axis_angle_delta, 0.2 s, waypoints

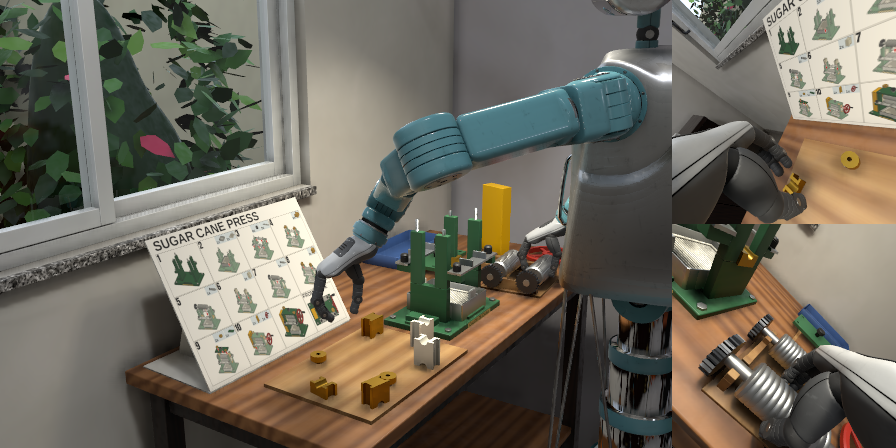R 323 -277 42, -1 -1 -100, 100 7 -1, 42, tips 16 18 124, 22 75 125, 4 76 125. L 428 402 141, -3 -5 -100, -53 -84 6, 35, tips 15 -22 124, 21 -72 125, 4 -71 125. Base. Camera -343 1433 647, 58 -77 -26, -80 -60 -2

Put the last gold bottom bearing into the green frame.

right position: 0.0 0.0 0.0; gripper: 2.8; thumb: 0.5 4.4 -1.8; index: -0.2 -3.0 -1.0; middle: 0.0 -1.7 -0.5
left position: -0.2 3.4 -3.3; rotation: 0.00 0.00 1.00 9.5; gripper: 3.5; thumb: 0.0 0.1 0.0; index: 0.0 0.0 0.0; middle: 0.0 0.0 0.0
base: 0.0 0.0 0.0
